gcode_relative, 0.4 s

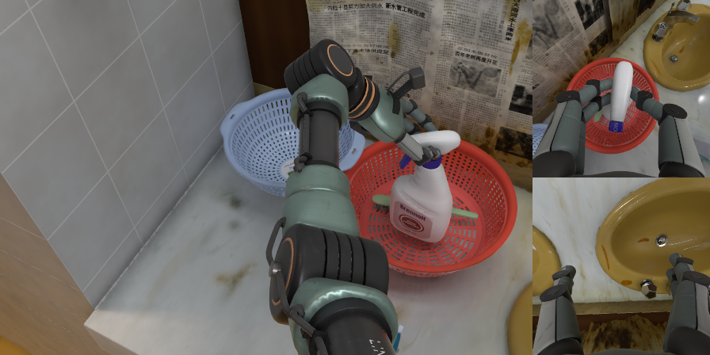R 545 -237 213, 0 0 -100, 0 100 0, 126, tips 0 -75 146, 12 74 147, -12 74 147. L 659 447 256, 41 -53 -74, -79 -61 0, 18, tips 0 18 145, 12 -17 146, -12 -17 146. Camera 18 267 982, 51 39 -77, 49 -86 -11

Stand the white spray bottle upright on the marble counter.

T2 G91 G1 X-14.1 Y9.5 Z65.7 A0.0 B0.0 C0.0 S3.2
